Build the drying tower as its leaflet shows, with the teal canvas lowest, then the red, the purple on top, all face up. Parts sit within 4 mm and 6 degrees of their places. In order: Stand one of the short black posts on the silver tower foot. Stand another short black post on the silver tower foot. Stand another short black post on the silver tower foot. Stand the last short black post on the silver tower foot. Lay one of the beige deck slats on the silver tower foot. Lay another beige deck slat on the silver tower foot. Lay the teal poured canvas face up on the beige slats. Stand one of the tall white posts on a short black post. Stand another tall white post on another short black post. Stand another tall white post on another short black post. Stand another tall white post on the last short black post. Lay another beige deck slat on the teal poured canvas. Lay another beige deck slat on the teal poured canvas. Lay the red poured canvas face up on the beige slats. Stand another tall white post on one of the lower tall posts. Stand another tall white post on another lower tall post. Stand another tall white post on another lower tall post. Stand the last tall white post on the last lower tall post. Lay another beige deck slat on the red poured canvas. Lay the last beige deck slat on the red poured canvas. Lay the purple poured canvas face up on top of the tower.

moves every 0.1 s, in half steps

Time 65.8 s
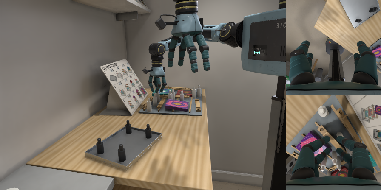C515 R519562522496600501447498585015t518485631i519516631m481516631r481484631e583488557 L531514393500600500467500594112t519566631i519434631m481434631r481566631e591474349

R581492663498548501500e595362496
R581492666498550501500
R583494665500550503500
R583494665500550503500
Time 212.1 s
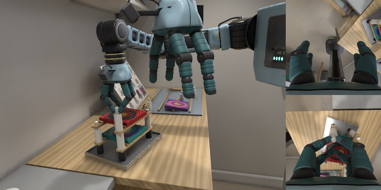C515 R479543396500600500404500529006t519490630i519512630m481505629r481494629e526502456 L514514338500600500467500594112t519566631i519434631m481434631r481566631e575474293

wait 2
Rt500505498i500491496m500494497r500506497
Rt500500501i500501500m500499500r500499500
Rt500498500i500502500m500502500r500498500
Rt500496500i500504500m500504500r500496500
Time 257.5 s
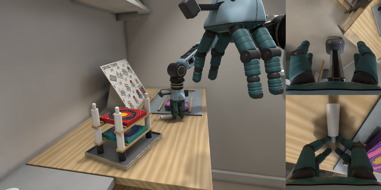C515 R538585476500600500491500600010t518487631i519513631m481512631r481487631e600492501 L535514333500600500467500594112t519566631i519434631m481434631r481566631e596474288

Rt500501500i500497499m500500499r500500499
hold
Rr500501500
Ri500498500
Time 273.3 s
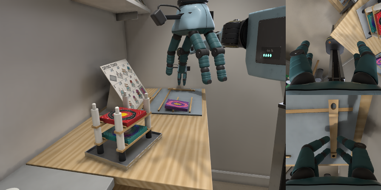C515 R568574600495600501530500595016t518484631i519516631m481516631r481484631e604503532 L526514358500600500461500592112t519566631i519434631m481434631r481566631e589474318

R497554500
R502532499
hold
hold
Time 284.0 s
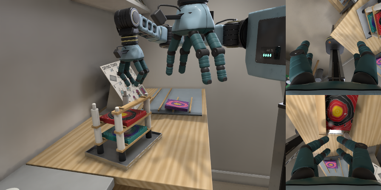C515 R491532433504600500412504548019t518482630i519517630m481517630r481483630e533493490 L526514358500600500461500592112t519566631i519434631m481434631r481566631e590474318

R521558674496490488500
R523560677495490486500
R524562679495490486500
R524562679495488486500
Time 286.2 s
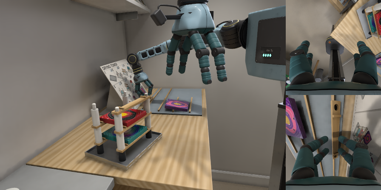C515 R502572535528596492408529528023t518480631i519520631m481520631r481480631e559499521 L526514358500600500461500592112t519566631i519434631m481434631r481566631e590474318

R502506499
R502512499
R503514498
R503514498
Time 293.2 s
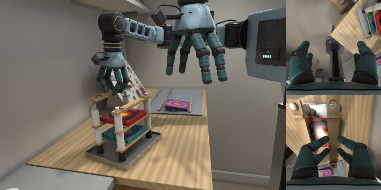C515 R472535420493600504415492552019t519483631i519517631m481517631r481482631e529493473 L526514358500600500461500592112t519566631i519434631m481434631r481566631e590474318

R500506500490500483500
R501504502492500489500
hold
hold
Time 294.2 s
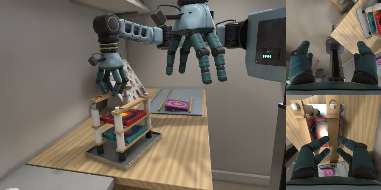C515 R472536421499600500415500553019t519483631i519517631m481517631r481482631e528494472 L526514358500600500461500592112t519566631i519434631m481434631r481566631e590474318

R493504507
R493504507
R493504507
R493506507
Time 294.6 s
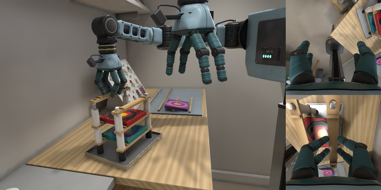C515 R470537422500600500415500553019t519483631i519517631m481517631r481482631e528494471 L526514358500600500461500592112t519566631i519434631m481434631r481566631e590474318

R495508506
R495510503
R498512501
R501512502
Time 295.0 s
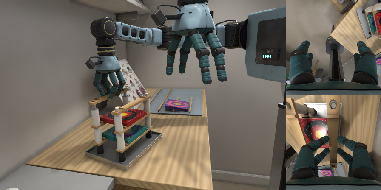C515 R469539423500600500415500553019t519483631i519517631m481517631r481482631e528495471 L526514358500600500461500592112t519566631i519434631m481434631r481566631e590474318

R503514500
R503514500
R504514499502500499500
R504514499
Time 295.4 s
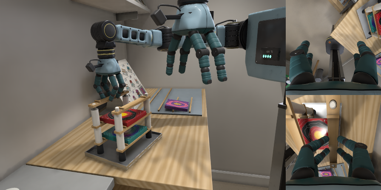C515 R469541423500600500415500553019t519483631i519517631m481517631r481482631e528496471 L526514358500600500461500592112t519566631i519434631m481434631r481566631e590474318

R504512499
R504512499e498498494
R503512500
hold
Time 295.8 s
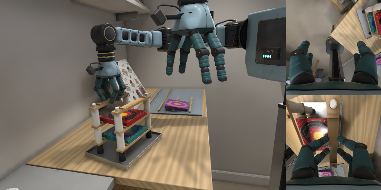C515 R469543423500600501415500553019t519483631i519517631m481517631r481482631e528496471 L526514358500600500461500592112t519566631i519434631m481434631r481566631e590474318

hold
hold
R503502500
hold
hold
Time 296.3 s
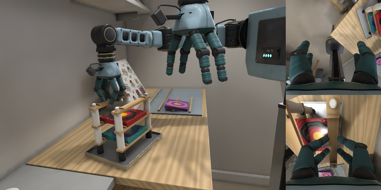C515 R469544423500600500415500553018t519483631i519517631m481517631r481482631e528496471 L526514358500600500461500592112t519566631i519434631m481434631r481566631e590474318

R503488500
R503472500
R504458499
R508450497
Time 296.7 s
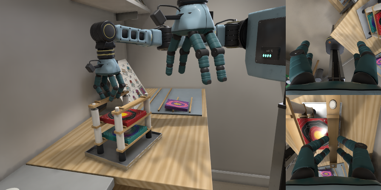C515 R469540423500600500415500553019t519483631i519517631m481517631r481482631e528495471 L526514358500600500461500592112t519566631i519434631m481434631r481566631e590474318

R519460492
R527472486
R525486487t500512496i501481492m501481492r501519492
hold
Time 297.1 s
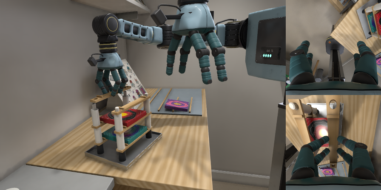C515 R471536421500600501415499553018t519483631i519517631m481517631r481482631e528493471 L526514358500600500461500592112t519566631i519434631m481434631r481566631e590474318

R509498496
hold
Ri501481492m501481492r501519492
Ri501481492m501481492r501519492
Ri501481492m501481492r501519492
R500500503i501481492m501481492r501519492
R496502505i501481492m501481492r501519492
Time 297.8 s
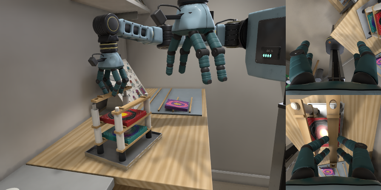C515 R472536421500600501415500553018t519483631i519517631m481517631r481482631e528493471 L526514358500600500461500592112t519566631i519434631m481434631r481566631e590474318

R492504506i501481492m501481492r501519492
R490504507i501481492m501481492r501519492
R490506507i501481492m501481492r501519492
R493508507i501481492m501481492r501519492
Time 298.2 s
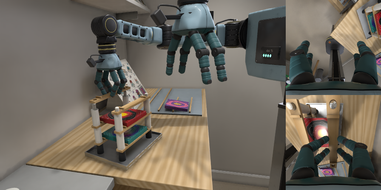C515 R470537422500600501415500553018t519483631i519517631m481517631r481482631e528493471 L526514358500600500461500592112t519566631i519434631m481434631r481566631e590474318

R495510506498500501500i501481492m501481492r501519492
R498512504i501481492m501481492r501519492
R500512503i501481492m501481492r501519492
R501512502i501481492m501481492r501519492
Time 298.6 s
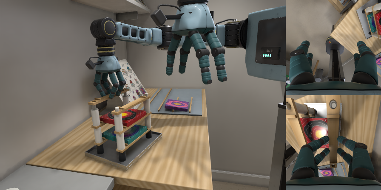C515 R469539423500600500415500553018t519483631i519517631m481517631r481482631e528494471 L526514358500600500461500592112t519566631i519434631m481434631r481566631e590474318

R503514500i501481492m501481492r501519492
R504514499i501481492m501481491r501519492
R504516499i501481492m501481491r501519492
R504514499i501481492m501481492r501519492
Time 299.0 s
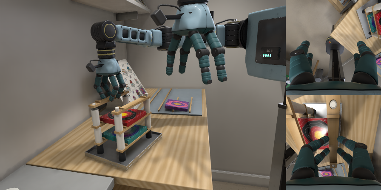C515 R469541423500600500415500553018t519483631i519517631m481517631r481482631e528495471 L526514358500600500461500592112t519566631i519434631m481434631r481566631e590474318

R503514500i501481492m501481492r501519492
R502514499i501481492m501481492r501519492
Rt499512496i501481492m501481492r501519492
Ri501481492m501481492r501519492
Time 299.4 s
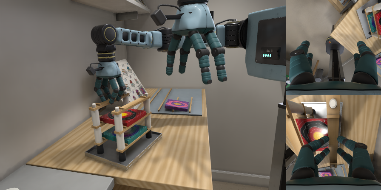C515 R469544423500600500415500553018t518483631i519517631m481517631r481482631e528496471 L526514358500600500461500592112t519566631i519434631m481434631r481566631e590474318

R504502499i501481492m501481492r501519492
Ri501481492m501481492r501519492
Ri501481492m501481492r501519492
Ri501481492m501481492r501519492
Rt500509497i501485494m501485494r501515494
Rt500503499i500495498m500495498r500505498
Rt500499500i500501500m500501500r500499500
Rt500497500i500503500m500503500r500497500
Rt500496500i500503500m500503500r500496500
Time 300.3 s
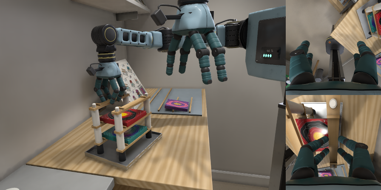C515 R469544423500600500415500553022t518481631i519519631m481519631r481481631e528496471 L526514358500600500461500592112t519566631i519434631m481434631r481566631e590474318

hold
Rm500502500
Ri500501500
R504494499i500501500
R503480500m500501500
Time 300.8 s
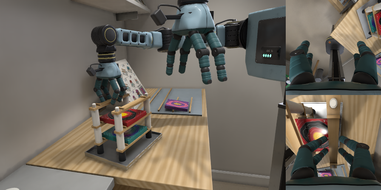C515 R469544423500600500415500553028t518478631i519522631m481522631r481478631e528496471 L526514358500600500461500592112t519566631i519434631m481434631r481566631e590474318

R503460500
R504430502
R509408506t501494500i500506500m500506500r500494500
R522412521500498500500t501482500i500518500m500518500r500482500e502460516
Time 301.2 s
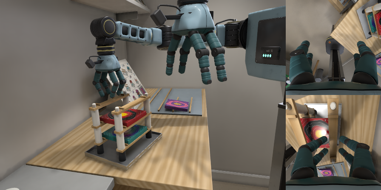C515 R469536423500600500415500553030t518477631i519523631m481523631r481477631e528493471 L526514358500600500461500592112t519566631i519434631m481434631r481566631e590474318

R535430536501494502500t500471500i500529500m500529500r500471500
R542460546501482502500t500465500i500537500m500536500r500464500
R545486549503470500500t500468496i500537495m500537495r500464495
R551506555503456500500t500477495i500526495
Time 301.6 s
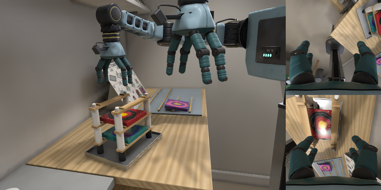C515 R474528429499600500412499547104t519439631i519559632m481559632r481441631e530490479 L526514358500600500461500592112t519566631i519434631m481434631r481566631e590474318

R560518563504448502500
R573530578504442502500r500494498
R583536593504438502500i500502499
R592540602504436502500
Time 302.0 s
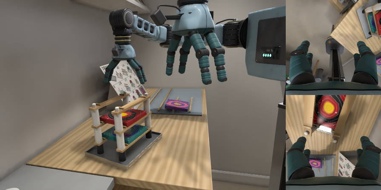C515 R483531439496600501402496520112t519427627i519573627m481573627r481427627e535493495 L526514358500600500461500592112t519566631i519434631m481434631r481566631e590474318

R595544607504432502500
R598546607506430501500
R598546607506428501500
R598546607507428500500
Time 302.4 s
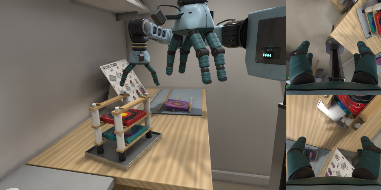C515 R497538456493600502401494485112t519427627i519573627m481573627r481427627e549495513 L526514358500600500461500592112t519566631i519434631m481434631r481566631e590474318

R597548605508428501500
R594548605508426501500
R592548602508426501500
R589548598508426501500e630482552
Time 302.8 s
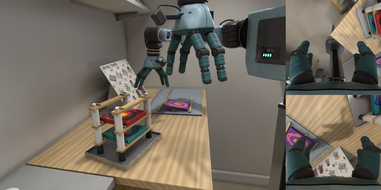C515 R510545472491600502414493449112t519427627i519573627m481573627r481427627e568493526 L526514358500600500461500592112t519566631i519434631m481434631r481566631e590474318

R587548595510426500500
R581544587510428500500
R577542580510428500500
R566536569510428500500
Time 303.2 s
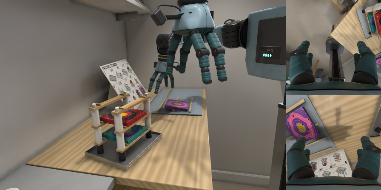C515 R522553486488599503440496420112t519427627i519573627m481573627r481427627e588490532 L526514358500600500461500592112t519566631i519434631m481434631r481566631e590474318

R557532560511430502500
R560532563510444500500e588482496
R567538573507460500500e596482491
R575542582504478499500e600480483
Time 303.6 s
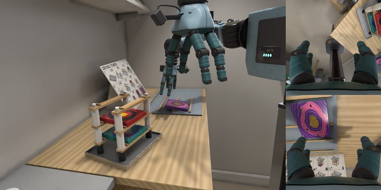C515 R531558496486599504469500405112t519427627i519573627m481573627r481427627e603486532 L526514358500600500461500592112t519566631i519434631m481434631r481566631e589474318

R576542583e597478478
R565536571e581480479
R552526556e561486482
R533516536
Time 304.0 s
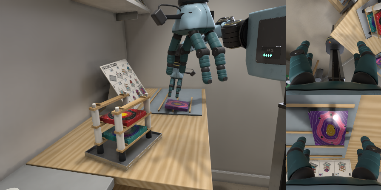C515 R541564507486599504473500404112t519427627i519573627m481573627r481427627e617483529 L526513358500600500461500592112t519566631i519434631m481434631r481566631e589474318

hold
hold
hold
hold
hold
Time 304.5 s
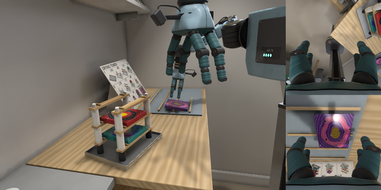C515 R543566510487599504473501404112t519427627i519573627m481573627r481427627e619483528 L526514358500600500461500592112t519566631i519434631m481434631r481566631e589474318

R506520498
R508542497
R505566497
R499576498e462518515
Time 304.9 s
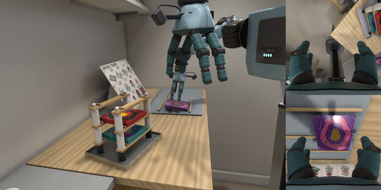C515 R543570510487599504473501404112t519427627i519573627m481573627r481427627e617483528 L526514358500600500461500592112t519566631i519434631m481434631r481566631e589474318

R496570501
R496556501
R500534500
hold
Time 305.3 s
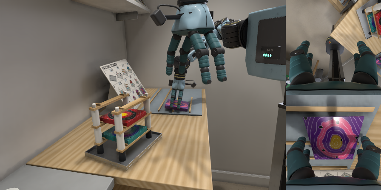C515 R542580510487599504473501404112t519427627i519573627m481573627r481427627e611486530 L526514358500600500461500592112t519566631i519434631m481434631r481566631e589474318

hold
Rt500506503i500494503m500495503r500505503
Rt500512504i500488504m500489504r500511504
Rm500489504r500511504
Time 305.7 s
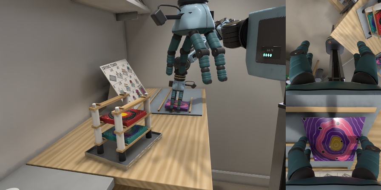C515 R543581510487599504473501404112t519432629i519569629m481569629r481431629e611486530 L526514358500600500461500592112t519566631i519434631m481434631r481566631e589474318

Rt500499500i500499501m500499501r500501501
Rt500502501i500494503m500495502r500504502
R502500499t500504502i500490504m500492503r500508503
Ri500491503
Rt500509504i500488505m500489505r500512505
Rm500489504r500512504
hold
Ri500487504
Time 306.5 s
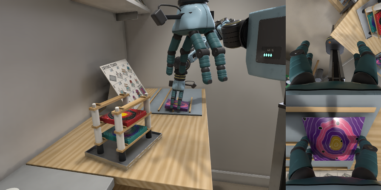C515 R543581510487599504473501404112t519434631i519567630m481567630r481434631e611486530 L526514358500600500461500592112t519566631i519434631m481434631r481566631e589474318

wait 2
R499478498
R494450492
R478416472e510498497
R460390447500502500500
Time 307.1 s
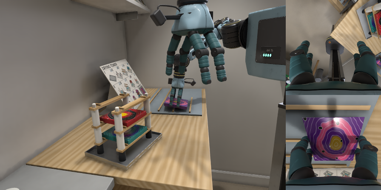C515 R541575509487599504473501404112t519434631i519567630m481567630r481434631e612485530 L526514358500600500461500592112t519566631i519434631m481434631r481566631e589474318

R439384421498506497500
R421388399497512495500
R409398386495514493500
R402402379497512495500
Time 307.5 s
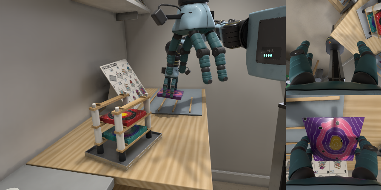C515 R531559496489599504468500405112t519434631i519567630m481567630r481434631e601487532 L526514358500600500461500592112t519566631i519434631m481434631r481566631e589474318

R400406373497512495500
R399408368497512495500
R400414363495512496500
R400420360495512496500
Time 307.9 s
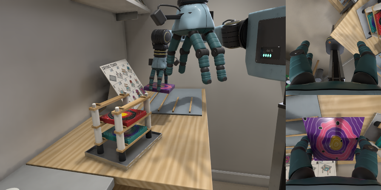C515 R515545477492600503462500407112t519434631i519567630m481567630r481434631e575492529 L526514358500600500461500592112t519566631i519434631m481434631r481566631e590474318

R401428357495512496500e328518406
R401434354498512497500e340508388 Le500496503
R403442350498512497500
R406450346498512497500
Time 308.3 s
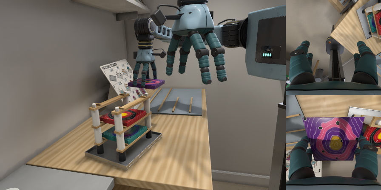C515 R500535456496600502456500410112t519434631i519567630m481567630r481434631e550494514 L526514358500600500461500592112t519566631i519434631m481434631r481566631e590473318

R407456345498514497500
R406464343498514497500
R408478347498514497500
R415494357498512497500
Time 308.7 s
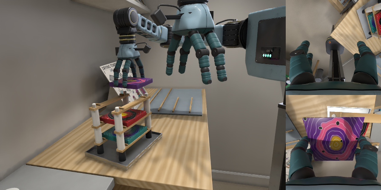C515 R485530433500600501450501413112t519434631i519567630m481567630r481434631e533493490 L526514358500600500461500592112t519566631i519434631m481434631r481566631e590473318

R437520388497510500500
R460538426
R481536462
R492524486
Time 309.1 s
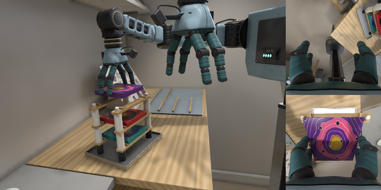C515 R476533419501600500446501416112t519434631i519567630m481567630r481434631e529493473 L526514358500600500461500592112t519566631i519434631m481434631r481566631e590473318

hold
hold
hold
hold
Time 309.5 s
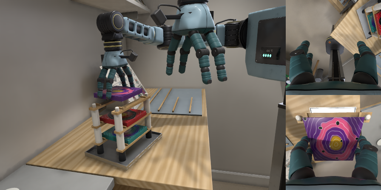C515 R476535418500600500446500416112t519434631i519567630m481567630r481434631e529494472 L526514358500600500461500592112t519566631i519434631m481434631r481566631e590473318

hold
R506502498
R508504497
R511508495
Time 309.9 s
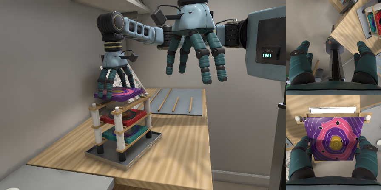C515 R476536418500600500446500416112t519434631i519567630m481567630r481434631e529494473 L526514358500600500461500592112t519566631i519434631m481434631r481566631e590473318

R511508495
R511510495501498502500
R511510495
R509510496e500500500
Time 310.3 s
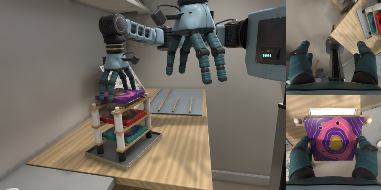C515 R477537417499600500447500415112t519434631i519567630m481567630r481434631e529495473 L526514358500600500461500592112t519566631i519434631m481434631r481566631e590473318

R508512497500500500500e499498498
R506512498
R506512498
R504512499
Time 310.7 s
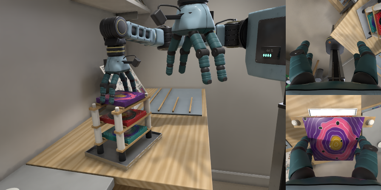C515 R478539417500600500447500415112t519434631i519567630m481567630r481434631e529495474 L526514358500600500461500592112t519566631i519434631m481434631r481566631e590473318

R504512499
hold
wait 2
Rt500506502i500491503m500492503r500508503
R503500500t500502501i500497501m500497501r500503501
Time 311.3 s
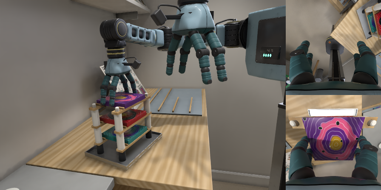C515 R478541417500600500447500415112t519433631i519568630m481568630r481433630e529495474 L526514358500600500461500592112t519566631i519434631m481434631r481566631e590473318

Rt500499500i500501500m500501500r500499500
Rt500497498i500503498m500503498r500497498
Rt500495497i500505497m500505497r500495497
Rt500493496i500507495m500507496r500492496
Rt500495497i500504497m500505497r500495497
